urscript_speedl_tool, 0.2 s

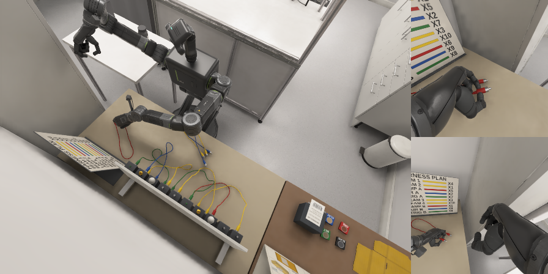R -482 703 745, 11 96 -25, -91 0 -41, 13, tips 17 27 106, 17 66 108, 6 44 74, -10 40 66, -21 39 59. L -424 1073 627, -26 85 46, 88 0 48, 2, tips 18 -34 106, 19 -57 108, 6 -45 63, -10 -42 56, -22 -41 51. Base. Camera 1105, 8 89 44, 100 -9 0

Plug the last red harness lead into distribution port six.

speedl(in_tool([0.000, 0.000, 0.000, 0.00, 0.00, 0.00]), a=5) # right
rq_move(222) # right
set_thumb([0.000, 0.000, 0.000]) # right
set_index([0.000, 0.000, 0.000]) # right
set_middle([0.000, 0.000, 0.000]) # right
set_ring([0.000, 0.000, 0.000]) # right
set_little([0.000, 0.000, 0.000]) # right
speedl(in_tool([0.000, 0.000, 0.000, 0.00, 0.00, 0.00]), a=5) # left
rq_move(254) # left
set_thumb([0.000, 0.000, 0.000]) # left
set_index([0.000, 0.000, 0.000]) # left
set_middle([0.000, 0.000, 0.000]) # left
set_ring([0.000, 0.000, 0.000]) # left
set_little([-0.002, -0.006, -0.001]) # left
set_base([0.000, 0.000, 0.00])
